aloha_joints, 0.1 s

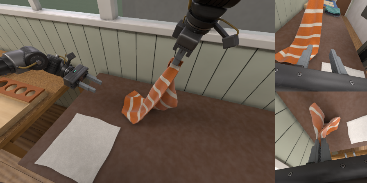R joints 133 16 -102 104 -69 26 115, 509 -61 401, 25 17 -96, -91 39 -17, 3. L joints 87 59 -97 89 -38 61 -134, 516 258 234, -16 -93 -34, -99 17 0, 43. Torso joints 730. Base. Head 9 46. Camera 131 12 627, 69 10 -72, 15 -99 0
[1.522, 1.028, -1.690, 1.558, -0.668, 1.060, -2.340, 0.39, 2.329, 0.274, -1.782, 1.807, -1.204, 0.458, 2.009, 0.03, 0.730, 0.000, 0.000, 0.000, 0.150, 0.798]

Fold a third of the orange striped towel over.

[1.522, 1.026, -1.690, 1.556, -0.669, 1.061, -2.339, 0.39, 2.419, 0.296, -1.784, 1.793, -1.232, 0.580, 1.908, 0.04, 0.730, 0.000, 0.000, 0.000, 0.149, 0.798]
